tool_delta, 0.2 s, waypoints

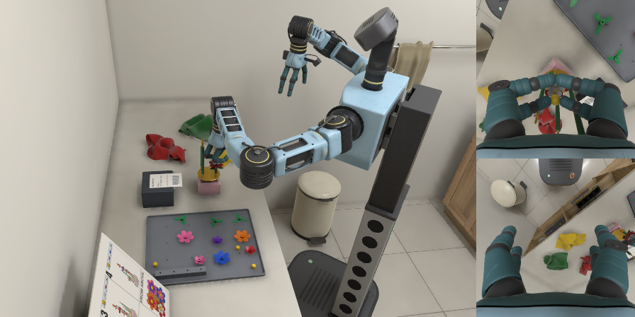R 243 666 1387, 0 100 0, -53 0 -85, 112, tips 19 -66 131, 19 66 131, -19 66 131, -19 -66 131. L -15 858 1146, 0 100 0, -66 0 -75, 0, tips 19 7 109, 19 -7 109, -19 -13 109, -19 13 109. Base. Camera 1855, 3 59 81, 100 -6 0

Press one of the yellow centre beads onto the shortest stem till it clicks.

R500500500500500500500 L500501504t500500500i500501500m500501499r500498499
